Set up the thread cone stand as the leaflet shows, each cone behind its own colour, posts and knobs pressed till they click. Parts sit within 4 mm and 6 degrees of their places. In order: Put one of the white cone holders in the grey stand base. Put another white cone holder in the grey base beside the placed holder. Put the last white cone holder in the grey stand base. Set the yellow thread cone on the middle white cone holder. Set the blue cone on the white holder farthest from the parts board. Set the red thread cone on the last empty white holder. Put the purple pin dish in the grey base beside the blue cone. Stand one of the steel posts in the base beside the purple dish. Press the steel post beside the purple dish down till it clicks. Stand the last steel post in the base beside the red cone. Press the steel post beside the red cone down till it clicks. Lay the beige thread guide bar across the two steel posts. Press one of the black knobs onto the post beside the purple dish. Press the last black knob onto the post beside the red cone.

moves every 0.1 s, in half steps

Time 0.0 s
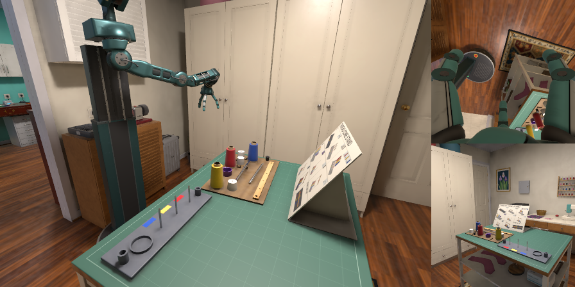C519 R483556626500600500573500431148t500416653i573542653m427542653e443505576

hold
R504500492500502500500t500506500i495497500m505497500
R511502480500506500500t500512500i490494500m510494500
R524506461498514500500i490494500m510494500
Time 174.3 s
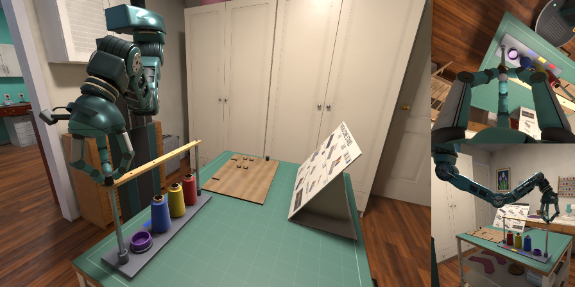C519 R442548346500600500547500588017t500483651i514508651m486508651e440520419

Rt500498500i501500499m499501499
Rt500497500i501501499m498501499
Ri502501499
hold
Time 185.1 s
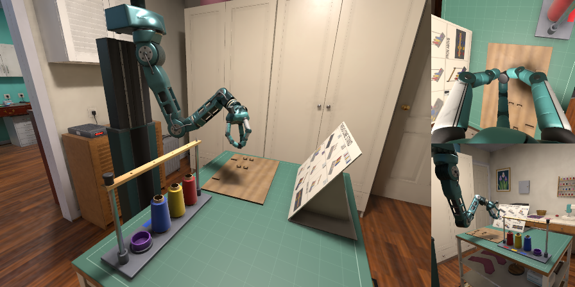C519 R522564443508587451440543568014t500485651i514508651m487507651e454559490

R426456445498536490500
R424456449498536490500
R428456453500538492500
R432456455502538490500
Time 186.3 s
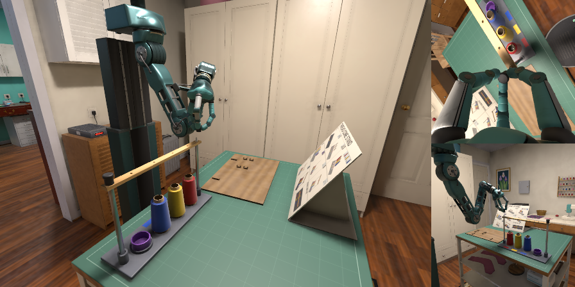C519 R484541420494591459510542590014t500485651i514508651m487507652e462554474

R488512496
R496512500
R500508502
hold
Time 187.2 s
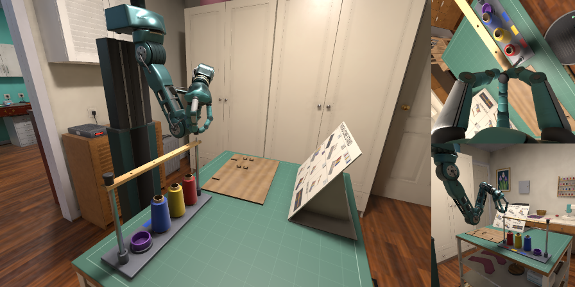C519 R482543420494591460514541590014t500485651i514508651m487507652e460555475

R500508498500502500500
R500514498
R500516498
R500514500
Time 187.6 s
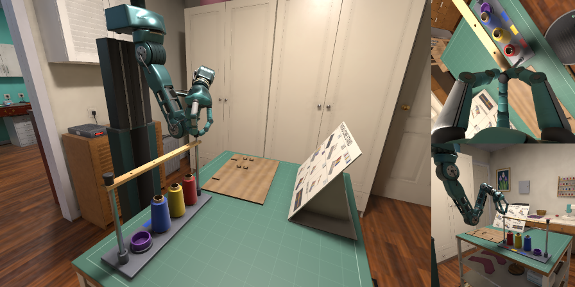C519 R482546419493591460515541590014t500485651i514508651m487507652e458556475

R500512500
R500512500
R500508500
hold
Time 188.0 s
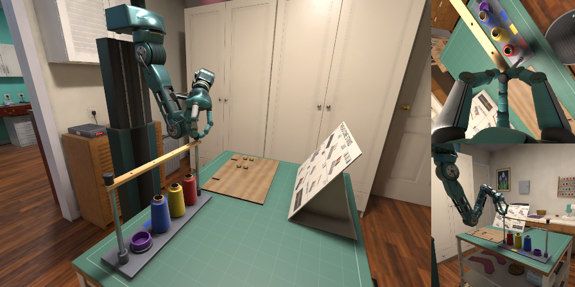C519 R482548419493591460515541590014t500485651i514508651m487507651e456557476

hold
R500508500t500516491i478487485m521489486
R500514500t500523486i470482477m529484478
R500518500t500524485i469481475m530484477
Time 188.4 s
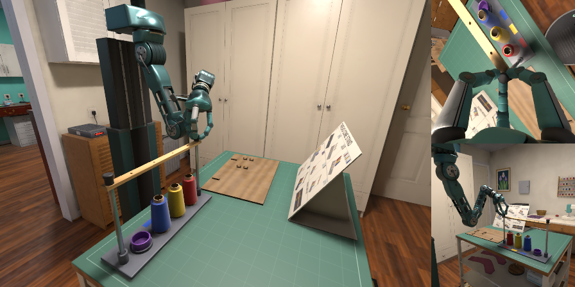C519 R482549419493591460514541590014t500485651i514508651m487507651e455557477

R500518500i469481475m530484477
R500520500i469481475m530484477
R500524500i470482476m530484478
R500528500i470483477m530483476
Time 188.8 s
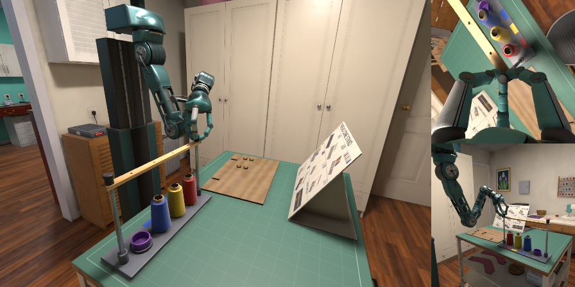C519 R482550419494591458515542590013t500486650i513508650m488507651e454558478

R500532498
hold
hold
R500522498
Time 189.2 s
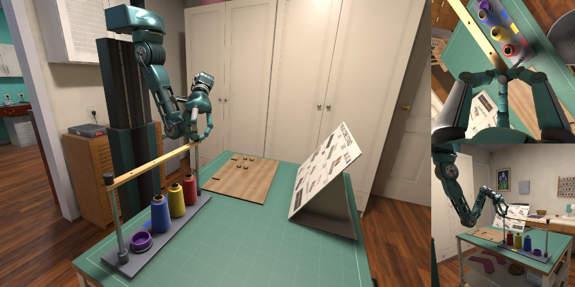C519 R482550419494591458515542589013t500486650i513508650m488507650e453558478

R500512500
R500504500
R500496500
R498496500
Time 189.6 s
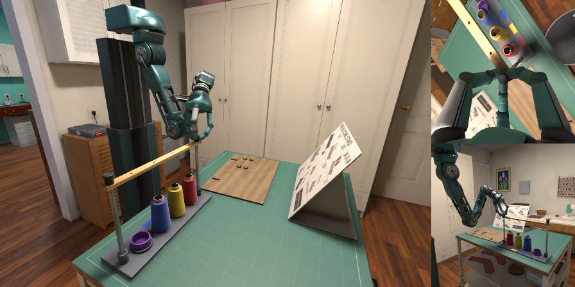C519 R482550419493591460514540590013t500486650i514508650m488507650e455558477

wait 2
Rt500518490i476486484m524486484
Rt500506497i491495496m509495496
Rt500499500i500500501m499500500
Rt500499500i501500500
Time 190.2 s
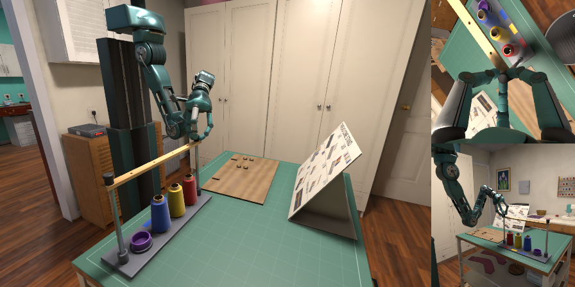C519 R482549419493591460514541590016t500484651i515509652m486508651e455558477

Rt500499499i501501499m499501499
Rt500498499i502501499m499501499
R500500500t500494500i505503500m495503500
Rt500492501i508504501m492504501
Rt500493501i506503501m492505501
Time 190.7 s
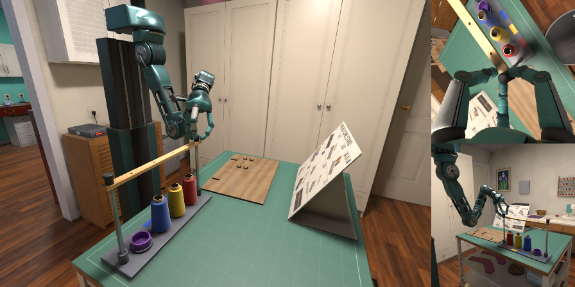C519 R482549419493591460515541590027t500478651i519511651m482511651e455558477

Rt500495501m495503501
R500498500i501501501
R500490500
R498478500t500499501
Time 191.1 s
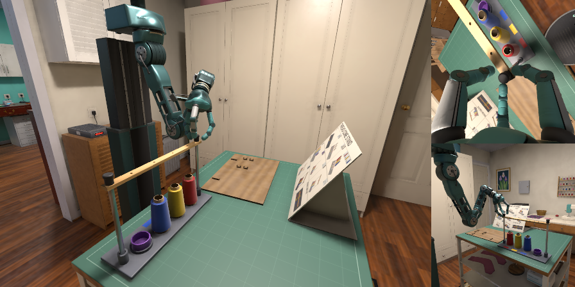C519 R482549419493591460514541590037t500474652i523513652m477513652e456557477

R494464500502500496500
R488454496502504494500
R477452481502510490500
R465458465505516486500t500497500i502501500m498501500
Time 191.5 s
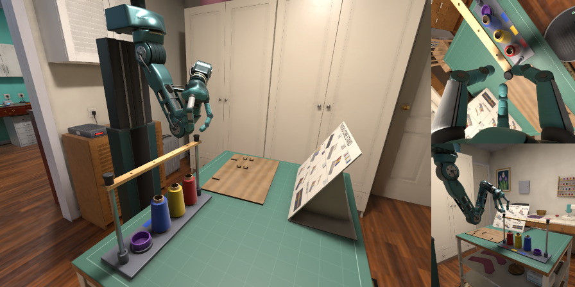C519 R479540418496592461519539590037t500473653i523513653m477513652e461553471

R450468446505522484500i503502500m497502500
R439478431503526484500
R433486423501528484500
R431490423499528484500
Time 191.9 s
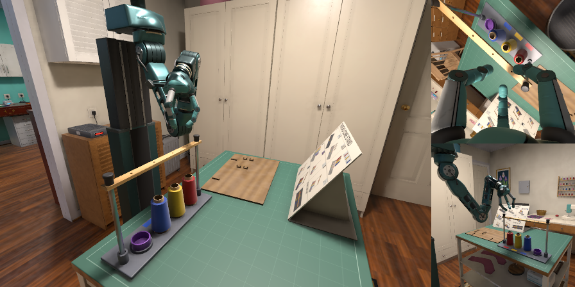C519 R468535405501593464539533586044t500470653i526515653m474515652e459549458

R433494421499526484500
R435498423501524484500
R439500431501522486500
R446502442500520488500
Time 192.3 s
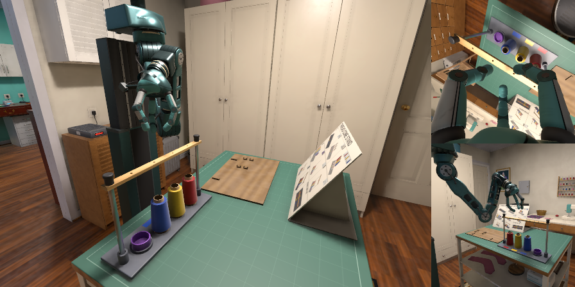C519 R454534389505593464557527578044t500470653i526515653m474515652e450546446

R462500458500514490500
R475500477498508494500
R488500490498504498500
hold
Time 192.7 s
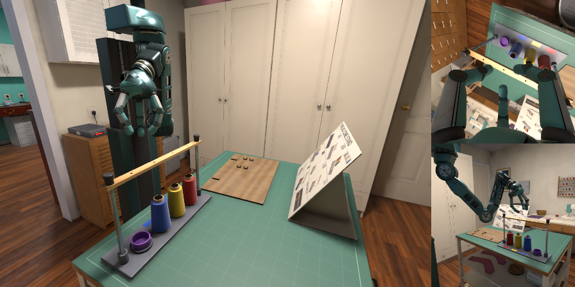C519 R448534383507593463564524573044t500470653i526515653m474515652e446545443

R500500500
hold
hold
hold
